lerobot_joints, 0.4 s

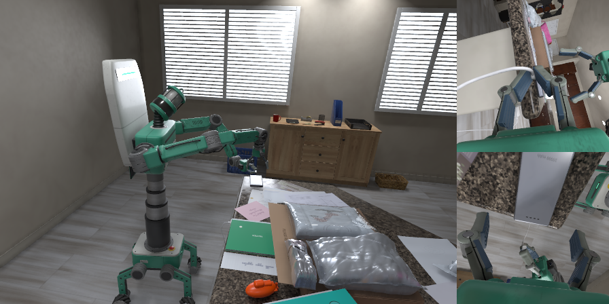R joints 106 -11 61 34 -55 -86 133, 643 7 993, 0 0 -100, -100 5 0, 107. L joints 98 32 39 92 -80 48 88, 645 128 920, 62 -79 3, -2 2 100, 6. Torso joints 283. Base. Camera 462 -1526 1655, 0 94 -35, 100 1 4
{"right_j1.pos": 106.0, "right_j2.pos": -11.1, "right_j3.pos": 61.2, "right_j4.pos": 34.2, "right_j5.pos": -55.3, "right_j6.pos": -86.2, "right_j7.pos": 133.0, "right_grip.pos": 93, "left_j1.pos": 98.4, "left_j2.pos": 32.2, "left_j3.pos": 39.2, "left_j4.pos": 91.9, "left_j5.pos": -80.3, "left_j6.pos": 48.0, "left_j7.pos": 88.4, "left_grip.pos": 5, "t1.pos": 283.1, "forward.pos": 0.0, "left.pos": 0.0, "turn_left.pos": 0.0}

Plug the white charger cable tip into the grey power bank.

{"right_j1.pos": 106.0, "right_j2.pos": -10.5, "right_j3.pos": 61.0, "right_j4.pos": 35.7, "right_j5.pos": -55.3, "right_j6.pos": -85.4, "right_j7.pos": 133.5, "right_grip.pos": 93, "left_j1.pos": 98.5, "left_j2.pos": 31.9, "left_j3.pos": 39.2, "left_j4.pos": 92.0, "left_j5.pos": -79.8, "left_j6.pos": 47.6, "left_j7.pos": 88.3, "left_grip.pos": 0, "t1.pos": 283.1, "forward.pos": 0.0, "left.pos": 0.1, "turn_left.pos": 0.0}
